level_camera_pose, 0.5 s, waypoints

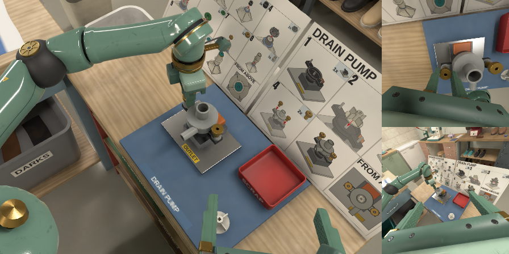R 90 383 108, 11 50 86, 99 1 -13, 110. L 5 693 483, 1 100 0, 28 -1 -96, 27. Base. Camera 831, 1 87 50, 100 -2 0
R522596277511550586599501487110 L501673371501600500528499404027 B500500500

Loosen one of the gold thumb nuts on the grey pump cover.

L501673371501600499598499479000 B500500501
